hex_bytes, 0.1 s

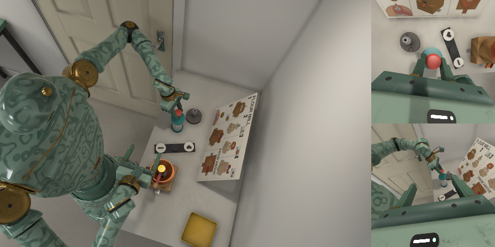R -90 871 276, 27 34 90, 95 4 -30, 88. L 29 1085 544, 33 92 -20, -53 1 -85, 34. Base. Camera 1260, 6 91 41, 100 -6 0

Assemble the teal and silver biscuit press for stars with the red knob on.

800800800800800800337800800800800800800C75800800800
